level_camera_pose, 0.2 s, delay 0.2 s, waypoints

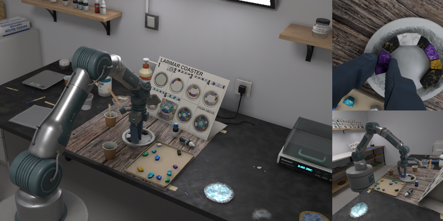R -76 1008 1543, -2 100 -5, 32 5 94, 18. Base. Camera 1034, 3 49 87, 100 -5 0
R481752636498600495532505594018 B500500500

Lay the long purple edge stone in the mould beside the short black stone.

R481754636498600494532506595015
